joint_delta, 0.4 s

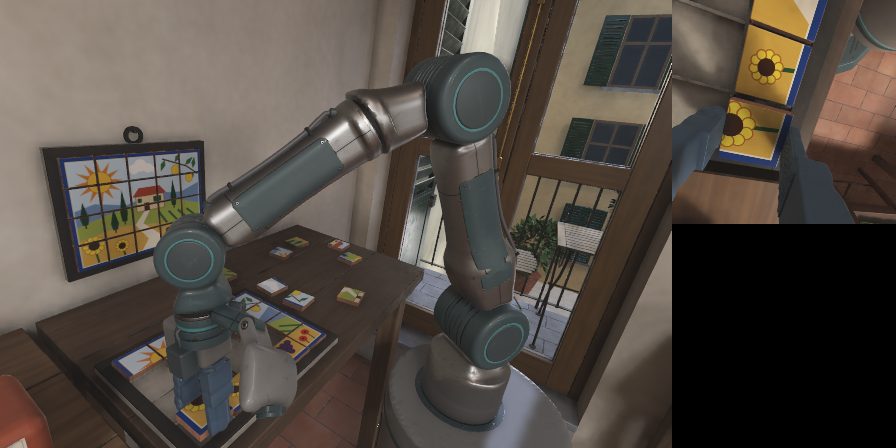R joints -50 18 110 8 57 -42, 308 373 902, -14 1 -99, -99 5 14, 55. Torso joints 46. Base. Camera 27 609 1332, 44 -83 -35, -86 -50 10

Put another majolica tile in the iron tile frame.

R503507509507484491494 B500500500
